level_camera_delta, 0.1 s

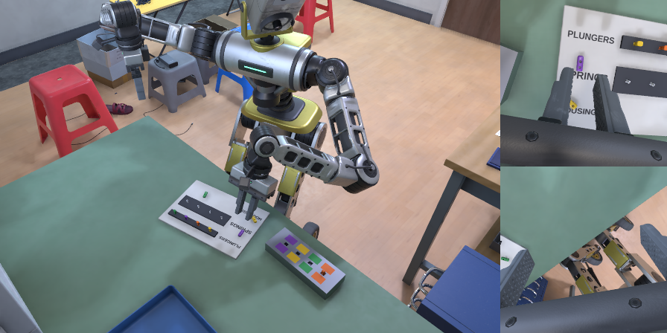R -329 622 1024, 0 100 0, -31 0 95, 110. L -20 792 679, -24 94 -23, -81 -6 58, 22. Base. Camera 879, 0 68 73, 100 1 0

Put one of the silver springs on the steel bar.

R500500500500500500500 L469509521513497487500 B500500500
